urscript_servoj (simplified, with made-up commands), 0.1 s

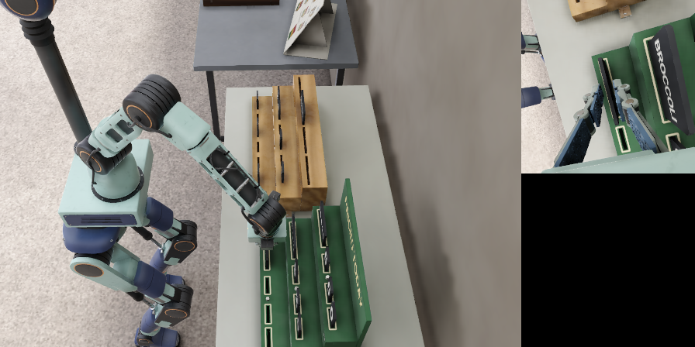R joints 33 34 4 103 17 53 -131, 456 -162 99, 0 30 -95, 100 1 0, 20. Torso joints 343. Base. Camera 447 -860 1310, 0 61 -79, 100 -1 -1
servoj([0.5738, 0.5878, 0.0631, 1.8037, 0.2921, 0.9263, -2.2928])
rq_move(218)
set_torso([0.343])
set_base([0.000, 0.000, 0.0000])

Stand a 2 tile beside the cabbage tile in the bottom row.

servoj([0.5586, 0.5129, 0.0626, 1.8061, 0.2923, 0.9863, -2.2351])
